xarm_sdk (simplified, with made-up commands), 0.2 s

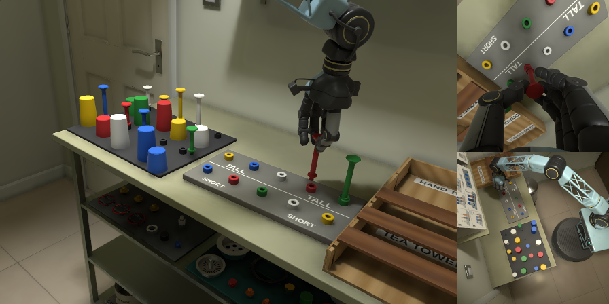R 770 -514 166, 7 10 -99, 58 80 13, 12, tips 0 -17 176, 30 12 178, 0 18 179, -30 12 178. Camera -3 -940 540, 66 61 -44, 70 -71 6
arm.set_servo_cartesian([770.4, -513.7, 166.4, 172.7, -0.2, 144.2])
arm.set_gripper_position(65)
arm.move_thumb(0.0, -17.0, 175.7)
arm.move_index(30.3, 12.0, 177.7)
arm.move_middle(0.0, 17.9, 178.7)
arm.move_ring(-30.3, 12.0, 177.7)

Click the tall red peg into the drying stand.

arm.set_servo_cartesian([771.1, -516.1, 166.1, 172.8, 0.2, 144.2])
arm.set_gripper_position(0)
arm.move_thumb(0.0, -16.0, 175.7)
arm.move_index(30.3, 12.4, 177.8)
arm.move_middle(0.0, 13.6, 177.5)
arm.move_ring(-30.3, 12.4, 177.8)
